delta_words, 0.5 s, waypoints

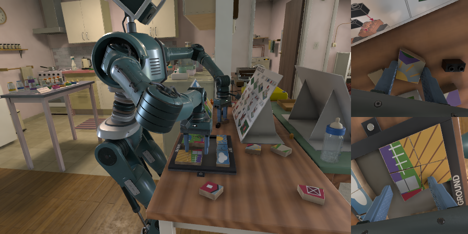R 63 366 697, -1 100 0, -95 -1 31, 64. L 244 380 1080, 0 100 0, -71 0 -71, 42. Base. Camera 405, -2 32 95, 100 5 0

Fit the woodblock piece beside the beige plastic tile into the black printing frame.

R right 38 up 28 near 6 tipaway 1 cw 5 L left 11 up 47 near 25 cw 18 close 3 B501500500
